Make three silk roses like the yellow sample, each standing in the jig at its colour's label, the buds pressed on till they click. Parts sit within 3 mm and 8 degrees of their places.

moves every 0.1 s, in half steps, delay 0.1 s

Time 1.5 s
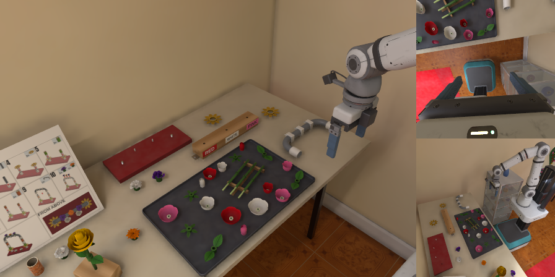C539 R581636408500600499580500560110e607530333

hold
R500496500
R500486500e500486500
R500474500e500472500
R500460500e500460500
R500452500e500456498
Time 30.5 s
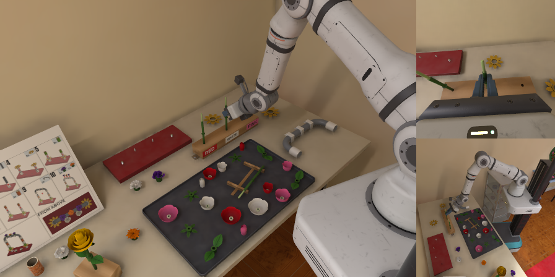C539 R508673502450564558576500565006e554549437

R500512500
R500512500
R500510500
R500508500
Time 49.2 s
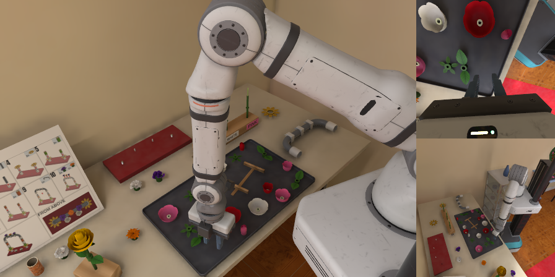C539 R494692377500600500588500452028e509542375

hold
R480500525
R460500549
R451500560500502500500
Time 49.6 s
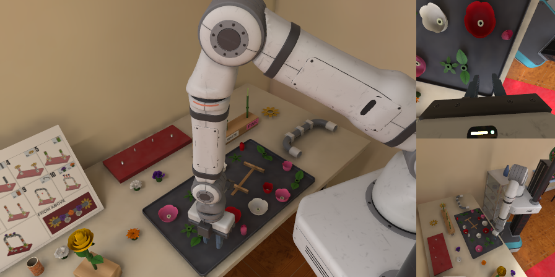C539 R493692379500600500588500452028e509542376

R458500551
R474498530
hold
hold
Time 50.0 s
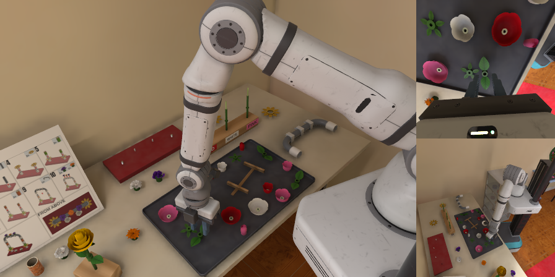C539 R485692389500600500587500451028e509544382

hold
hold
R500518498500500500497
R500532498
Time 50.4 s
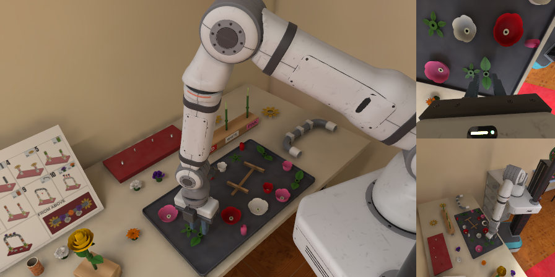C539 R485692389500600500587500451028e509544382

R500536498
R498524500
R500512500500500500497
hold
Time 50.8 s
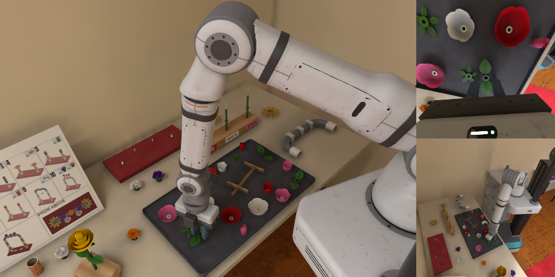C539 R485698389500600500587500451025e507549382

R500500500500500500497
R500500500
R500500500500500500497
hold
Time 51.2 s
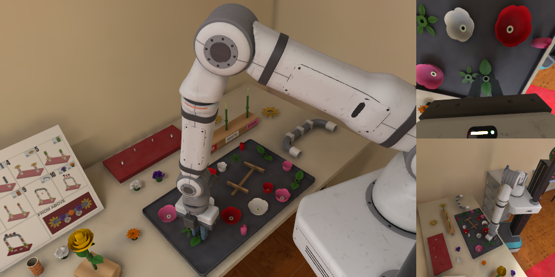C539 R485699389500600500587500451019e507550382

R500500500500500500497
hold
hold
R500466502
R501432508500502500497
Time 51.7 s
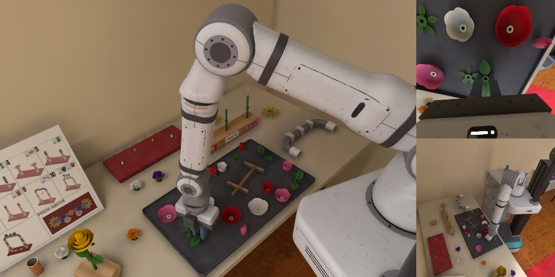C539 R485698389500600500587500451015e507550382

R504412530500506500500
R506414555500510500500
R506428581500512500500
R509444595500512500500
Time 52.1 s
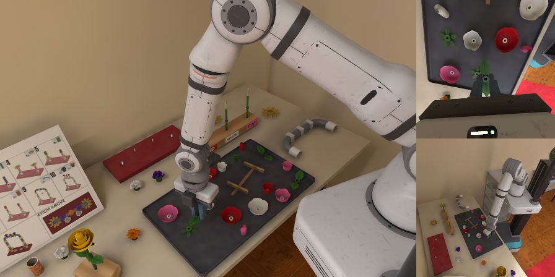C539 R485681396500600500585500447014e514537384

R510454603500512500500
R510456607502512500500
R512456605502512500500
R510456605500512500500
